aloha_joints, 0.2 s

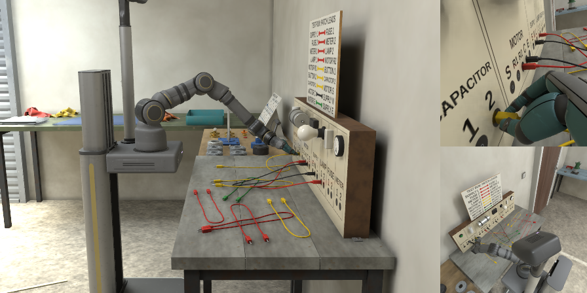R joints -30 59 -17 79 103 -45 19, 669 35 79, 84 -4 -54, -5 -100 0, 0, tips 11 33 103, 13 50 105, 5 34 54. Torso joints 561. Base. Camera 367 -1822 499, -1 98 -21, 100 1 0
[-0.529, 1.033, -0.302, 1.388, 1.789, -0.781, 0.326, 0.00, 0.011, 0.033, 0.103, 0.013, 0.050, 0.105, 0.005, 0.034, 0.054, 0.561, 0.000, 0.000, 0.000]

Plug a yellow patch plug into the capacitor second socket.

[-0.537, 1.021, -0.310, 1.414, 1.772, -0.769, 0.349, 0.00, 0.017, 0.060, 0.088, 0.019, 0.020, 0.088, 0.004, 0.034, 0.054, 0.561, 0.000, 0.000, 0.000]
